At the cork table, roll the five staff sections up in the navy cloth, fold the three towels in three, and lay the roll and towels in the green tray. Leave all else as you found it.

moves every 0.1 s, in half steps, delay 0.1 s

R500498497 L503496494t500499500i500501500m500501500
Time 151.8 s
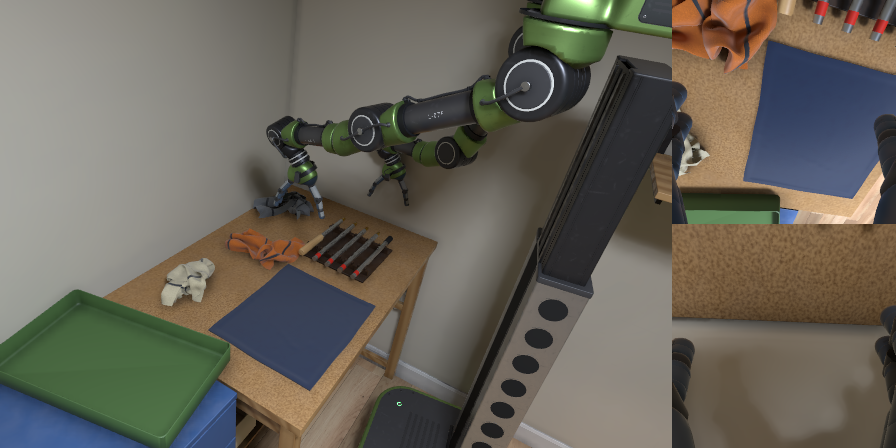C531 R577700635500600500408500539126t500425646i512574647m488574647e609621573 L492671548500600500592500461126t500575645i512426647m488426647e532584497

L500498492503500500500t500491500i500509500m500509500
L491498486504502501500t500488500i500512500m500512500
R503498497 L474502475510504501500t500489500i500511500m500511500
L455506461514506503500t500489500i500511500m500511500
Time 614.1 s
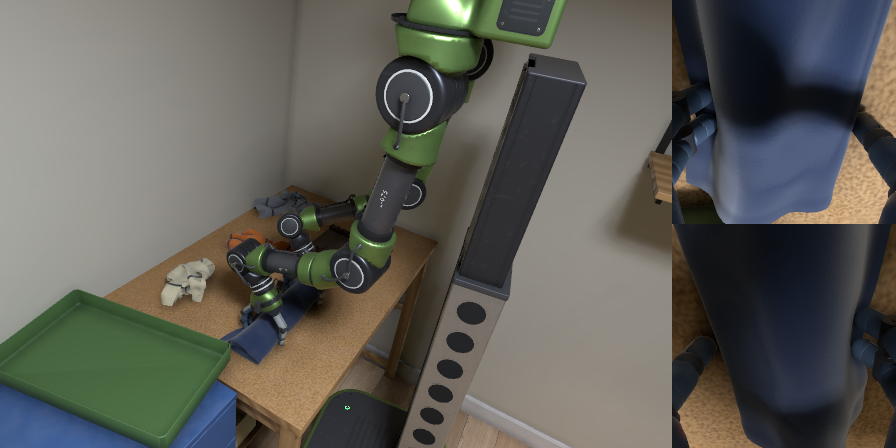C531 R501728516499600500414499551098t500441646i512557647m488556646e565636531 L477728473500600500586501449093t500555646i512444647m488445647e527637438

Rt500505500i500496500m500495500 Lt500486499i500512500m500512500
Rt500510500i500492500m500491500 Lt500492499i500509499m500509499
Rt500501500i500499500m500498500 Lt500495499
Rt500497499i500502500m500503500 Lt500496500i500506500m500507500
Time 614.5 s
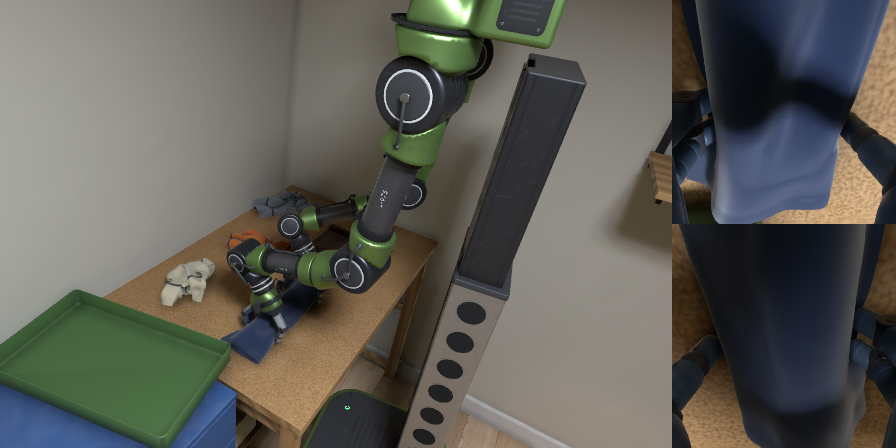C531 R502728516499600500414499551084t500449646i512552647m488550646e566636531 L477728473500600500586501449075t500545646i512453647m488453647e527637438

Rm500506500 Lt500497500i500504500m500506500
Rm500504500 L504498499t500497500i500503500m500505500
Rt500499500 Lt500498500m500504500
Li500502500
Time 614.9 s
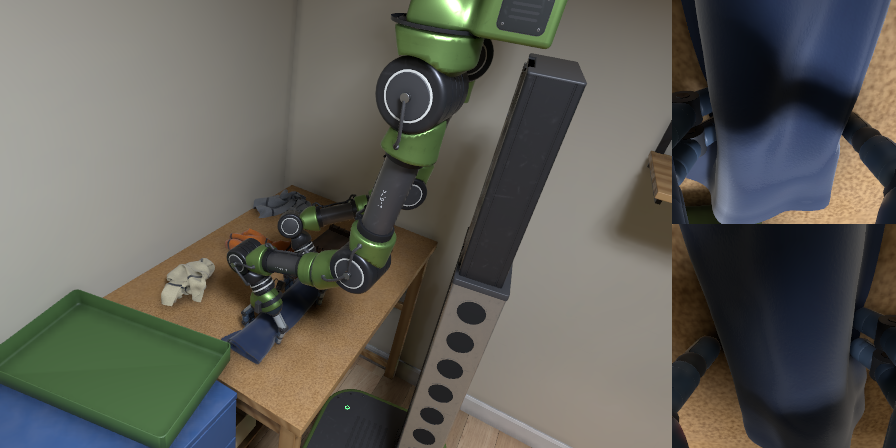C531 R502728516499600500414499551093t500445645i512555647m488555647e566636531 L477728473500600500586501449077t500547646i512453647m488453647e527637438

Rm500499500 Lt500499500m500503500
hold
R503500500 Li500502500
L501500499
R504500499t500505500i500496500m500495500 L503500497t500499500
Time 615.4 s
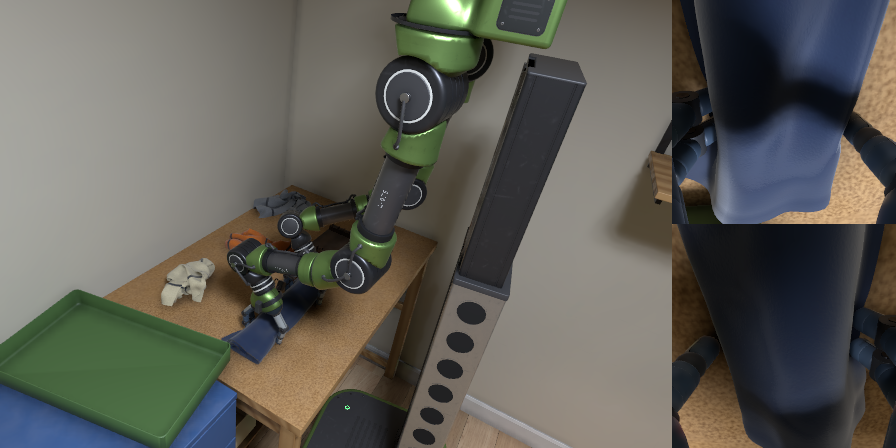C531 R502728516499600500414499551093t500444645i512555647m488554647e566636531 L477728473500600500586500449077t500547646i512453647m488453647e527637438

R506498497 L506500497i500501500m500502500
R507498496t500505500i500496500m500495500 L507500496t500501500m500501500
R510498496t500504500i500495500m500495500 L510500496i500501500m500500501
Li500501500m500501500
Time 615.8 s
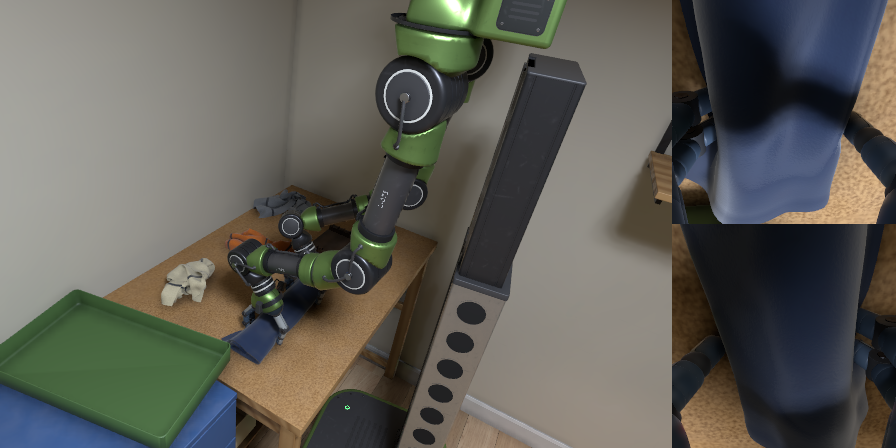C531 R502728516499600500414499551084t500450645i512552647m488550646e566636531 L477728472500600500586501449079t500548645i512452647m488452647e528637437

R506500497t500504500i500497500 L506498497
Rt500510500i500493500m500492500 Lt500499500m500501500
Rt500516499i500488500m500487500 Lt500494500i500505500m500503500
Rt500512499i500490500m500489500 Lt500490500i500508500m500506500
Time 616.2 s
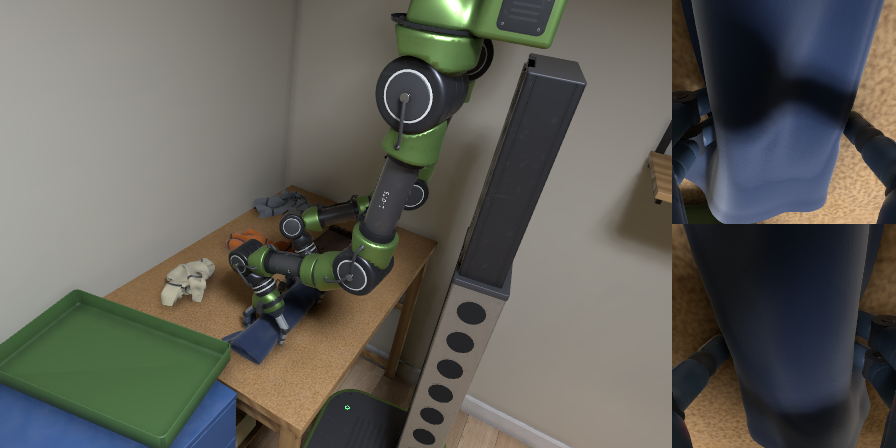C531 R503728515499600500414499551074t500456645i512548647m488547646e567637531 L478728472500600500586501449080t500548646i512452647m488452647e529637437

Rt500508499 Lt500490500i500509500m500508500
Rt500506500i500494500m500492500 Lt500493500i500507500m500507500
L503500500
R504500499t500511499i500490500m500488500 L504500499t500488499i500511500m500510500
R507500499t500516498i500486499m500485499 L506500497t500484498i500515499m500514499
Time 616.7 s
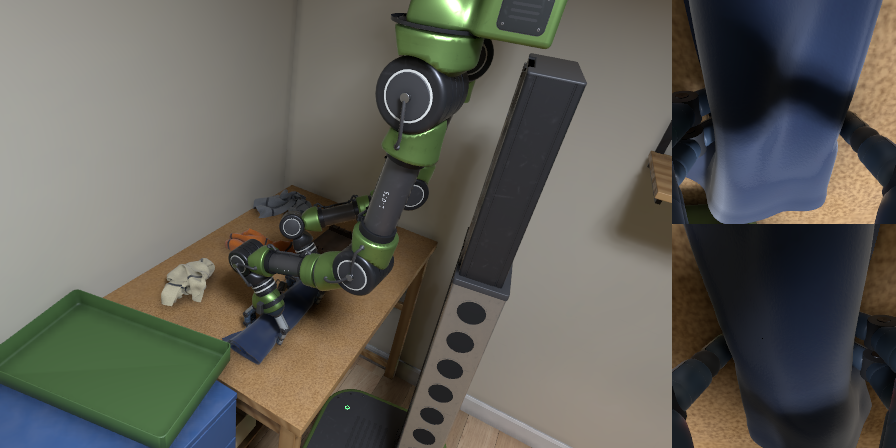C531 R503728515499600500414499551071t500457645i512546647m488546646e567637531 L478728472500600500586501449075t500545646i512453647m488453647e529637437

R508500497t500516498m500485499 L507500496t500484498
R508500497t500516498m500484499 L508500497t500484498i500516499m500515499
Lt500484498
Ri500486499
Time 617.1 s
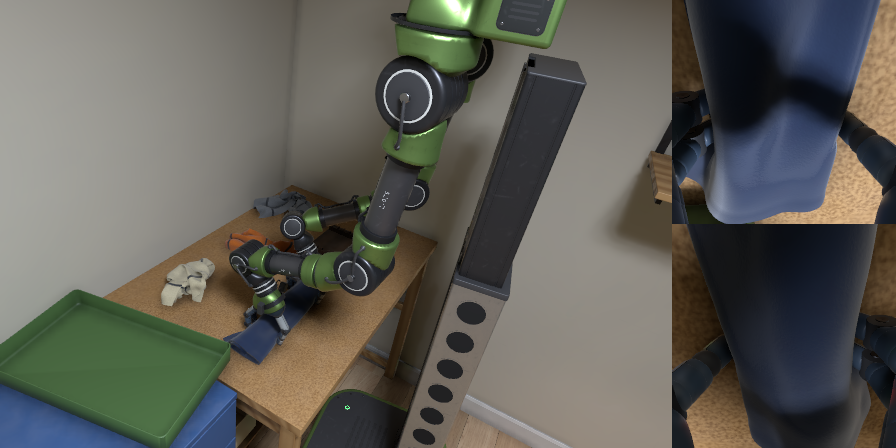C531 R504728515499600500414499551070t500458645i512545647m488545646e568637531 L479728472500600501586501449073t500543645i512453646m488453646e529637436

Rt500516498
hold
hold
R499500501t500513499i500489500m500487500 L499498501t500487499i500513500m500512500
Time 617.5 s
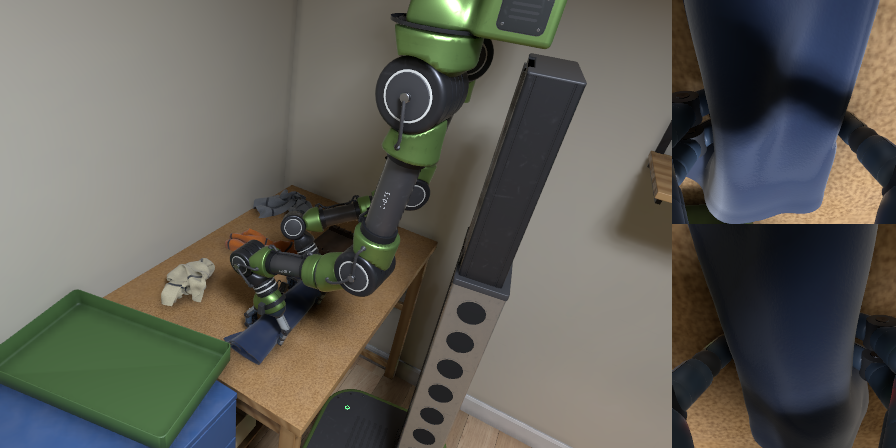C531 R504728515499600500414499551070t500458645i512545647m488545646e568637531 L479728472500600500586501449073t500543645i512453646m488453646e530637436

R496498504t500499501i500501501m500500501 L494498503t500501501i500501501m500500501
R492498506t500483501i500514501m500514501 L493498504t500516501i500488501m500488501
R490498507t500478500i500518500m500518500 L490498507t500520500i500483500m500483500
R489498506t500479499i500517499m500518499 L490498507t500520499i500483499m500483499
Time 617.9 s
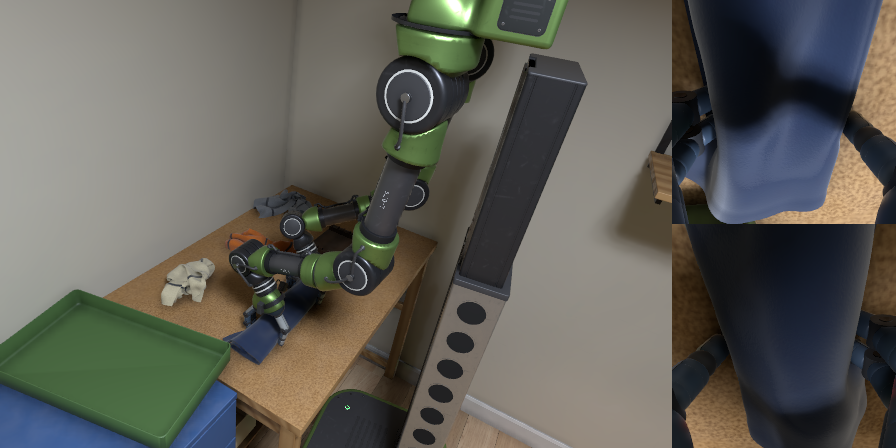C531 R503728516499600500414499551095t500444647i512556648m488556648e566637531 L478728472500600500586500449096t500557647i512444648m488444648e528637437

R492496506t500490499i500508499m500509499 L490496507t500509499i500487498m500487498
R492494506t500497499m500503499 L492494506501500501500i500494499m500495499
R493492504501500501500t500501500 L493492504i500501500m500501500
Rm500499500 L497494503500500503500
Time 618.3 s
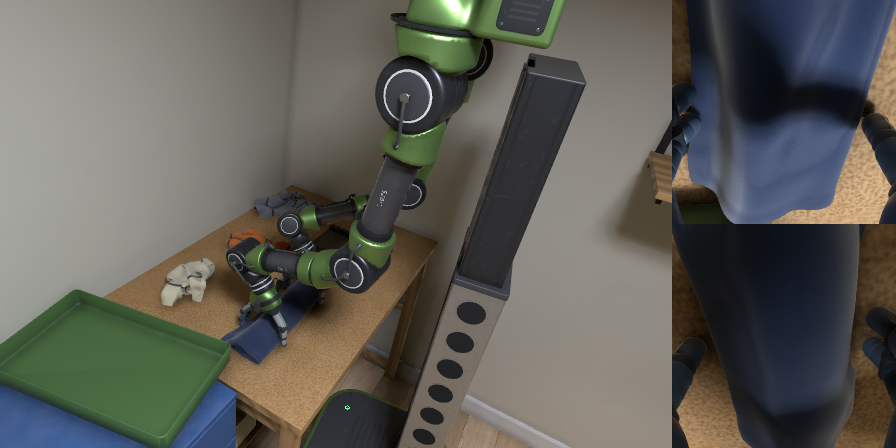C531 R501728517499600500414499551113t500434645i512564647m488565647e565636531 L476727473499600501586501449116t500566646i512433646m488433646e527637438

L500496500
hold
Lm500501500
hold
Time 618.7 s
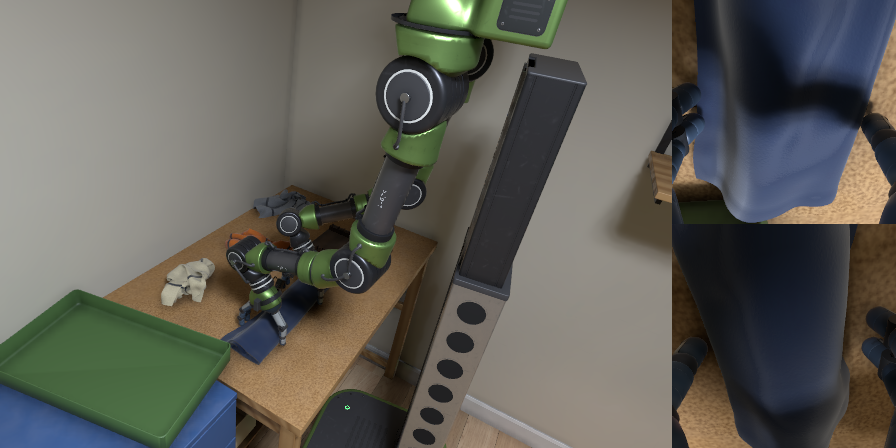C531 R501727517499600501414498551112t500435646i512564647m488564647e565636531 L476727473498600500586502449113t500565646i512435647m488435647e527637438

hold
R503494500501500501500 L503494500503500503500
R503486500501500504500 L503486500504500504500
R503474500504500507500 L503474500507500510500
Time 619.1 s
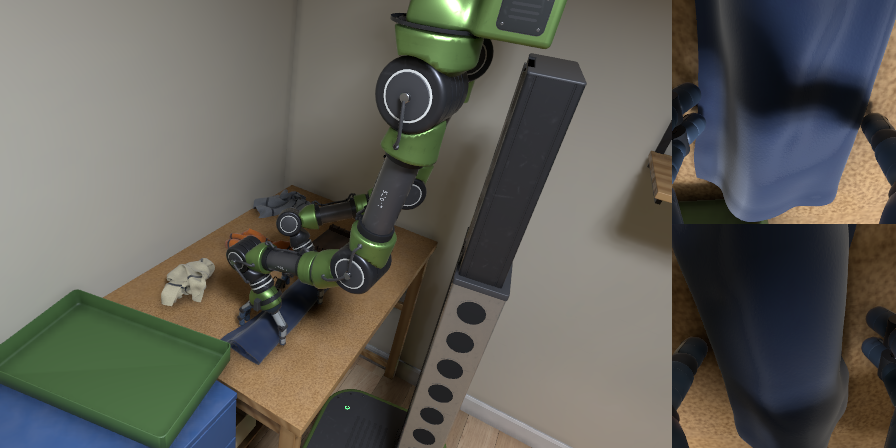C531 R500727517498600501414498551112t500435646i512564647m488564647e565636531 L476727473498600501586502449113t500565646i512435647m488436647e527637438

R501462501507500513500 L500462500510500516500
R499452501510500516500 L500452500511500520500
R499446501511500520500 L497444503511500520500
R494446503511500520500 L493446504510500518500
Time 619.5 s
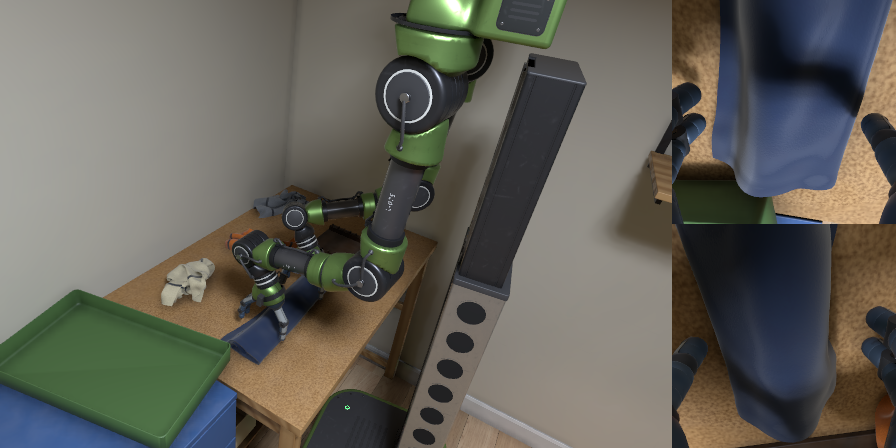C531 R500720517491599505414490551112t500435646i512564647m488564647e571637532 L475720474489599507585513449113t500565646i512435647m488436647e534637433

R492452506511500520500 L492452506509500517500
R492464506509500514500 L493464504507500513500
R494476503506500511500 L493474504
R497486503
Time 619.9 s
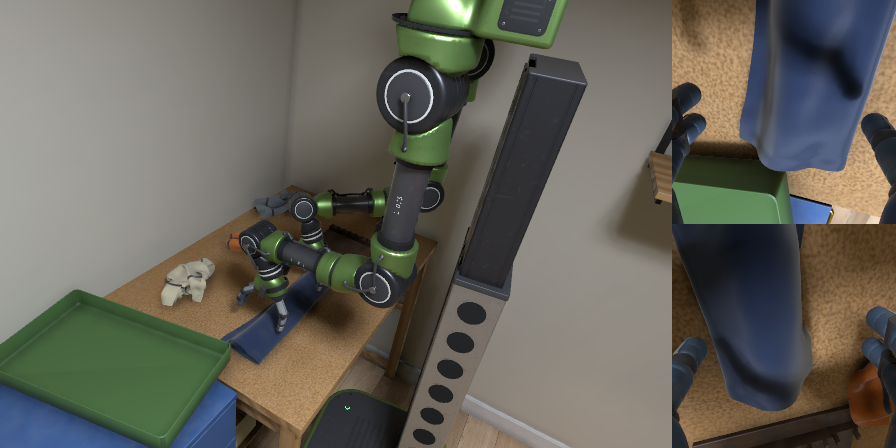C531 R498712518480597512416477550112t500435646i512564647m488564647e579638532 L473712475480597512583523450113t500565646i512435647m488436647e540638429

hold
L503498500
hold
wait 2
Rt500508500i500493500m500492500 L500498500501500501500t500492500i500509500m500509500
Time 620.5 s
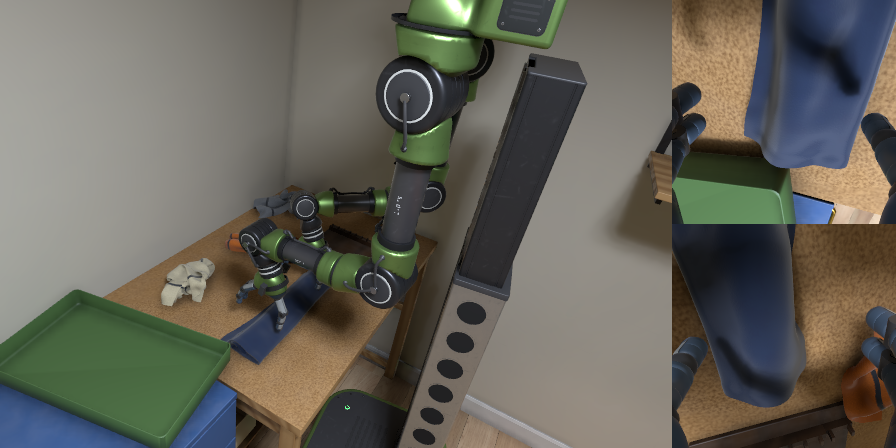C531 R498711519479597512417476549112t500435646i512564647m488564647e579638532 L473711475480597512583524450113t500565646i512435647m488436647e540638429

R500498500t500512500i500489500m500488500 L499498501t500488500i500512500m500512500
R497498503t500511500i500489500m500489500 L494498503t500489500i500512500m500512500
R494496506t500511500i500489500m500489500 L490496504t500489500i500512500m500512500
R490496507t500511500i500489500m500488500 L487496504t500488500i500512500m500512500
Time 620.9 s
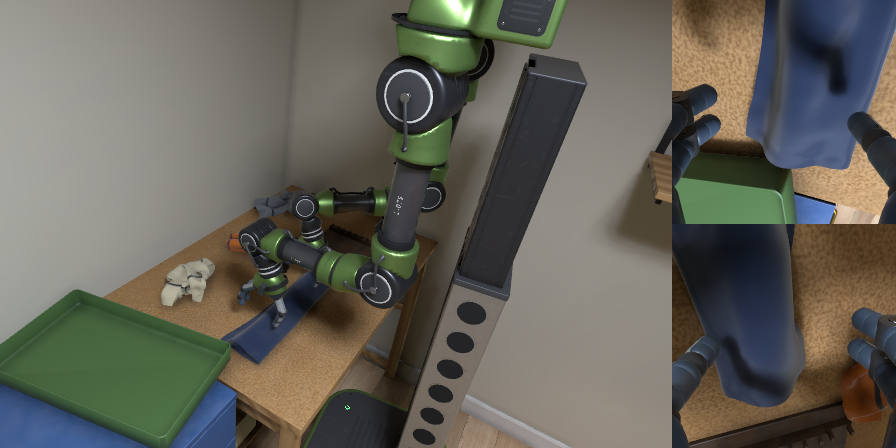C531 R498711519479597512417476549089t500447646i512553647m488552647e579638532 L472711475479597513583524450089t500554646i512448647m488448647e540638429

R489496509t500511500i500489500m500488500 L486496506500500503500t500489500i500512500m500512500
R487496510t500511500i500489500m500488500 L487498507t500489500i500512500m500512500
R489498509t500512500i500489500m500488500 L487498507t500488500i500512500m500512500
R490498510t500512500i500488500m500488500 L486498506t500488500i500512500m500512500
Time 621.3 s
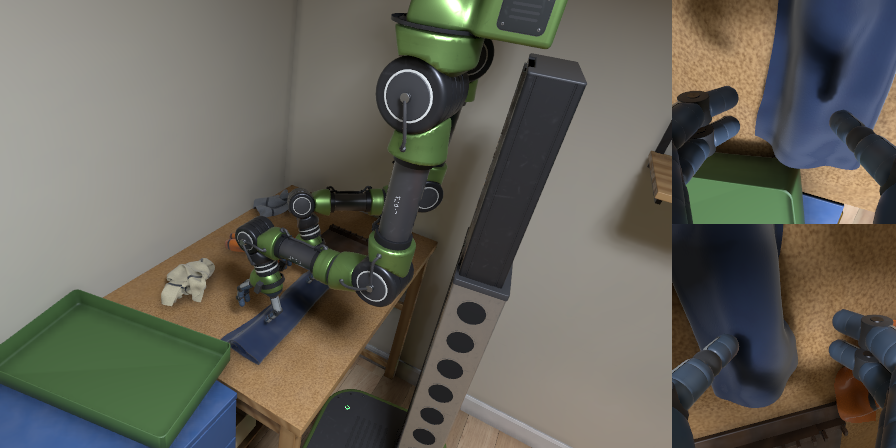C531 R495711520479597512417476549062t500460646i512540647m488538647e577638532 L470711476478597513583525450061t500540646i512462647m488463647e538638430

R490498510t500512500i500488500m500488500 L486498506t500488500i500512500m500512500
R489498509t500505500i500488500m500495500 L486498506t500498500i500502500m500502500
R489498509t500506500i500494500m500494500 L487498507t500493498i500505499m500505499
R489500509t500502500i500499500m500499500 L487500507t500498500i500501500m500501500
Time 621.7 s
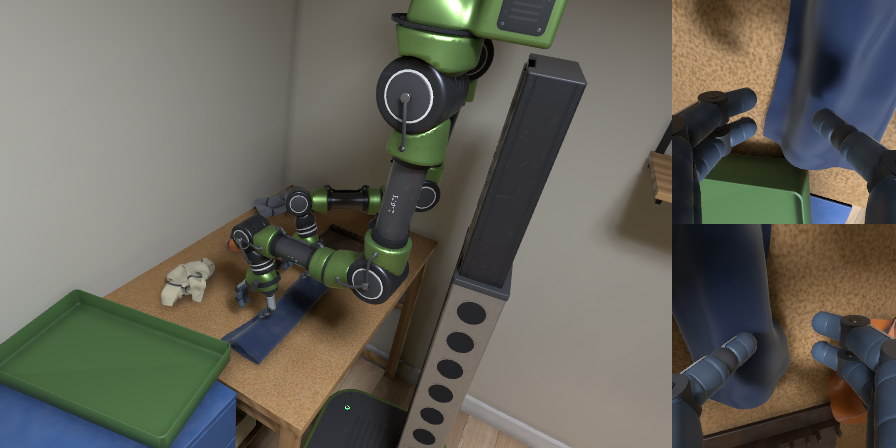C531 R493711522479597512417476550036t500472646i512525647m488527647e575637532 L467711478478597513583525450039t500529645i512472646m488473646e535638432

R489502509500500497500t500506499i500497499m500495499 L487500507499500499500t500492498i500506499m500506499
R489504509499500496500t500501500i500498500m500499500 L487502507t500498500i500502500m500502500
R489506509t500506498i500494499m500495499 L489504506499500496500t500497500i500503500m500503500
R487508507497500497500t500499500i500499500m500499500 L489508506499500496500t500492498i500507499m500507499
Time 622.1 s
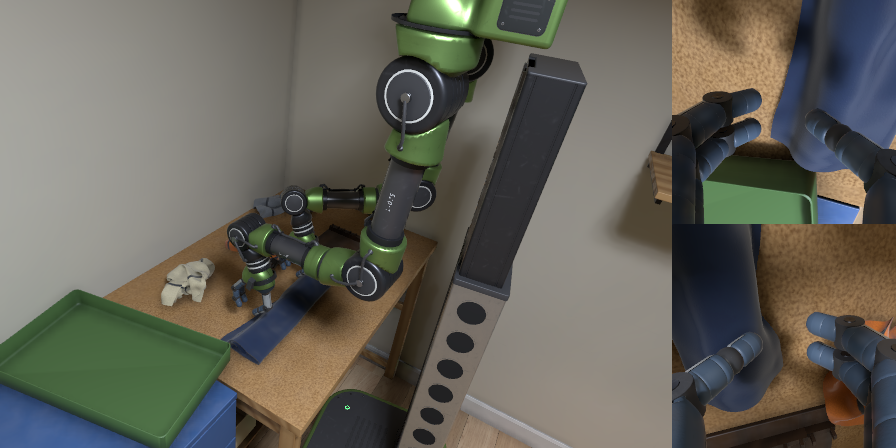C531 R491711524481597512416478550030t500476645i512524647m488524646e572637532 L465711479479597512583524450030t500524645i512476646m488477646e533637434

R489508506497500497500t500499500 L489510509499500496500t500499500i500501500m500501500
R492510506499500496500t500498501 L490510507499500496500t500502501m500499501
R492508506 L492508506497500497500t500505502i500497501m500497501
R493508504499500499500 L496506504497500497500
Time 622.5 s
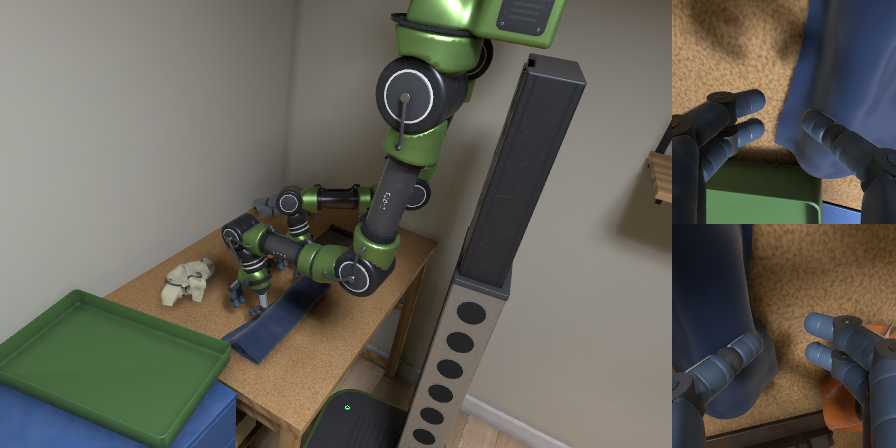C531 R489713525483598510416480550029t500476645i512523647m488522646e569637532 L462713480482598511584522450027t500522645i512478646m488478646e530637436

R497504503499500499500 L497506503
R500502500
hold
hold
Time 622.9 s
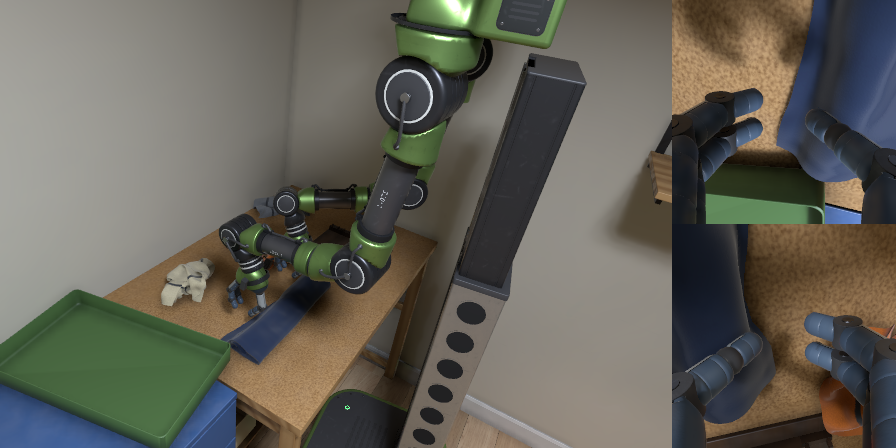C531 R488714525484598510415481550029t500476646i512523647m488522646e567637532 L462714480483598510584520450030t500524646i512477647m488477647e527637438

L500502497499500499500t500495500i500504500m500504500
L499506496499500496500i500505500m500505500
L493514493494500492500t500498500i500502500m500501500
L489522492493500487500t500495498i500504499m500504499
L484530490490500484500t500499500i500502500m500502500
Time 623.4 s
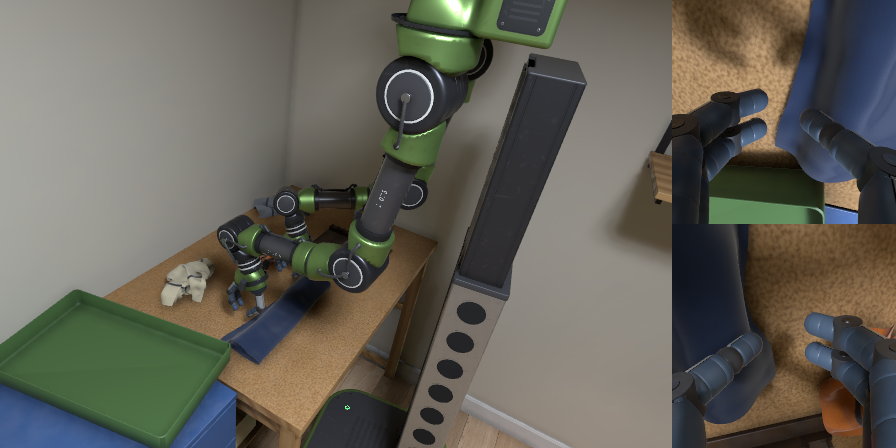C531 R488714525484598510415481550029t500476646i512523647m488522646e567637532 L461715480485598509584518450022t500520646i512481647m488481647e526637439

L487534490490500482500t500495499i500504499m500504499
L491538494490500484500t500492497i500506498m500507498
L497540497491500486500t500501500i500500501m500499500
L501538499494500489500i500498501
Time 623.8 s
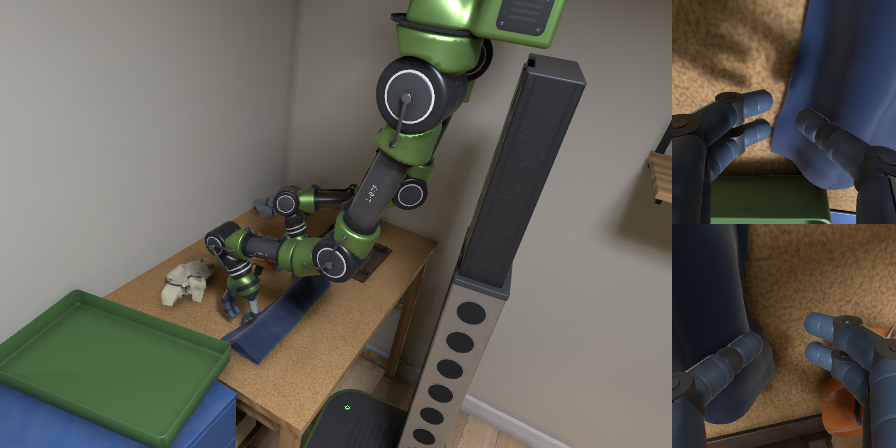C531 R488714525484598510415481550029t500476646i512523647m488522646e567637532 L459721478495600503586506449013t500515644i512485646m488485646e516634444

L504534499494500492500t500505502
L504524499496500493500
L504516499
L503508500
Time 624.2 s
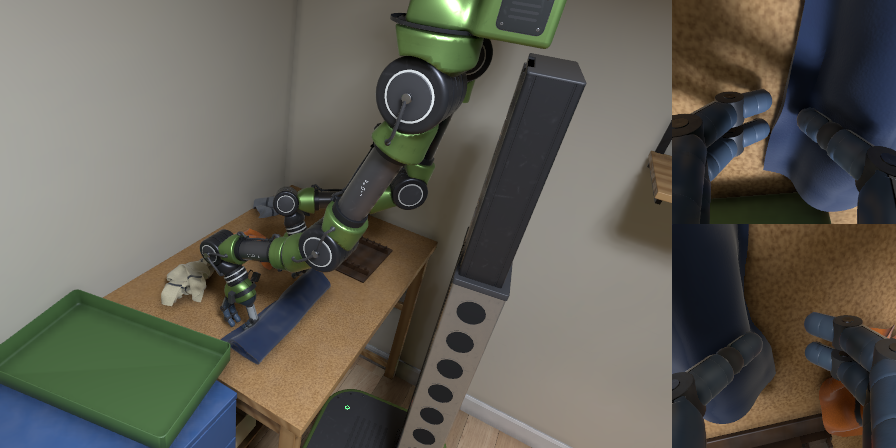C531 R488714525484598510415481550029t500476646i512523647m488522646e567637532 L459727478501600500586499449019t500518645i512483647m488483646e510632448

hold
hold
hold
hold
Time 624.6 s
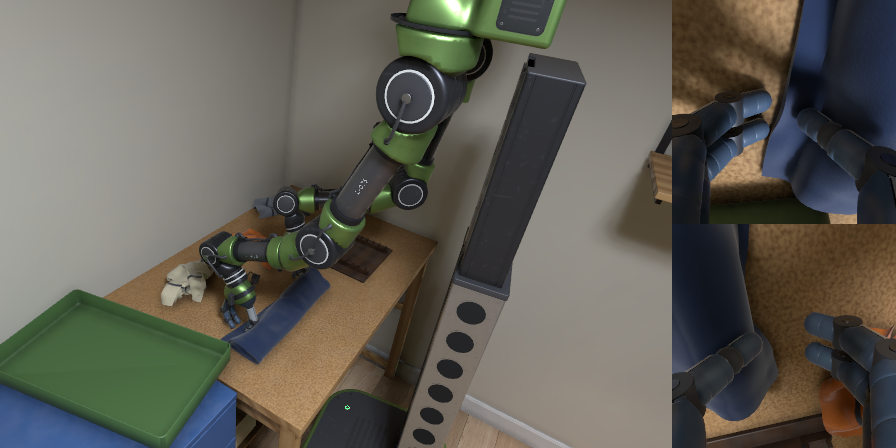C531 R488714525484598510415481550029t500476646i512523647m488522646e567637532 L459728478502600499586498449019t500518645i512483647m488482646e508631448

L503500497t500496500i500505500m500504500
L506500497
L507500496t500496500i500505500m500504500
L507498496t500495500i500505500m500504500
L508500494t500495500i500505500m500504500
